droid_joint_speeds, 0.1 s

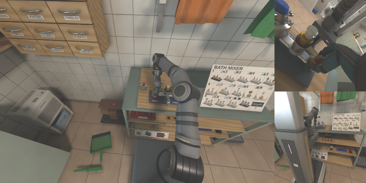R joints 9 59 41 51 -21 114 -157, 488 70 855, 0 0 -100, -100 -1 0, 34, tips 13 15 105, 18 61 105, 3 62 105. Torso joints 438. Base. Camera 17 166 1405, 63 6 -77, 9 -100 0

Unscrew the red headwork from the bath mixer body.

[0.13, -0.05, 0.00, 0.07, 0.28, -0.15, 0.47, 0.75, 0.005, -0.120, 0.030, 0.001, 0.075, 0.015, -0.004, 0.045, 0.010, 0.000, 0.000, 0.000, 0.00]
